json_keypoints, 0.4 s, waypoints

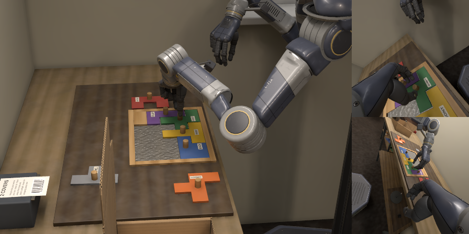R 333 -239 934, 0 0 -100, 49 87 0, 28, tips 15 26 124, 24 68 126, 6 68 126, -10 40 66, -21 39 60. L 459 20 876, -6 -1 -100, -22 98 0, 28, tips 15 -25 124, 24 -68 125, 6 -69 125, -10 -40 66, -22 -39 60. Base. Camera 270 1472 1650, 12 -87 -48, -99 -13 0
{"right": {"points": [333.4, -239.8, 1054.1, 321.4, -260.0, 934.1, 345.0, -218.7, 934.2], "thumb": [15.3, 25.5, 124.1], "index": [24.0, 67.9, 125.8], "middle": [6.5, 68.2, 125.6], "ring": [-9.8, 40.3, 65.9], "little": [-21.1, 39.1, 59.6]}, "left": {"points": [465.5, 21.4, 995.9, 453.6, 43.4, 876.1, 464.2, -3.7, 876.1], "thumb": [15.1, -25.1, 124.1], "index": [23.8, -68.0, 125.1], "middle": [6.0, -68.7, 124.8], "ring": [-9.9, -40.2, 66.4], "little": [-21.5, -38.9, 60.1]}, "base": [0.0, 0.0, 0.000]}

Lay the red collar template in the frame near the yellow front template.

{"right": {"points": [333.3, -239.7, 1054.2, 321.3, -260.0, 934.2, 344.9, -218.5, 934.3], "thumb": [15.5, 25.5, 124.2], "index": [24.0, 68.0, 125.8], "middle": [6.4, 68.2, 125.6], "ring": [-9.8, 40.4, 65.9], "little": [-20.9, 39.0, 59.6]}, "left": {"points": [487.1, -3.3, 1021.8, 467.9, 11.7, 901.8, 498.6, -25.1, 901.9], "thumb": [15.3, -25.0, 124.5], "index": [23.8, -68.1, 125.1], "middle": [5.9, -68.5, 124.7], "ring": [-10.0, -40.6, 65.8], "little": [-21.3, -39.0, 60.2]}}
